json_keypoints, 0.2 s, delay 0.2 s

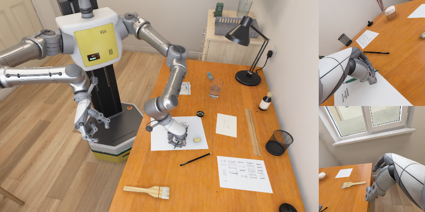R 666 -202 214, 59 39 -70, 54 -84 -1, 34, tips 14 16 125, 16 86 127, 7 47 80, -11 43 71. L 768 86 26, 1 0 -100, -80 -60 -1, 0, tips 18 -43 123, 20 -58 125, 7 -47 74, -11 -44 65. Camera 1162 -257 801, -60 38 -70, 54 84 -1
{"right": {"points": [594.9, -248.9, 298.1, 651.3, -179.2, 213.8, 680.9, -224.8, 213.4], "thumb": [13.7, 15.7, 125.0], "index": [16.0, 85.7, 126.6], "middle": [7.1, 47.1, 80.4], "ring": [-10.8, 43.1, 71.2]}, "left": {"points": [766.7, 86.0, 146.3, 759.6, 79.9, 26.3, 775.5, 91.9, 26.4], "thumb": [18.4, -43.5, 122.7], "index": [19.8, -58.2, 124.6], "middle": [6.8, -47.0, 73.8], "ring": [-11.0, -44.4, 65.4]}}

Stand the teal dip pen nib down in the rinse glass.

{"right": {"points": [594.9, -248.8, 298.2, 651.2, -179.2, 213.8, 680.9, -224.9, 213.5], "thumb": [13.9, 15.6, 125.0], "index": [16.0, 85.4, 125.9], "middle": [7.1, 47.1, 80.5], "ring": [-10.8, 43.1, 71.3]}, "left": {"points": [766.4, 85.8, 183.1, 759.0, 79.7, 63.0, 775.0, 91.7, 63.1], "thumb": [19.4, -48.3, 120.9], "index": [20.4, -53.6, 122.4], "middle": [6.7, -47.8, 72.5], "ring": [-11.0, -44.2, 65.5]}}
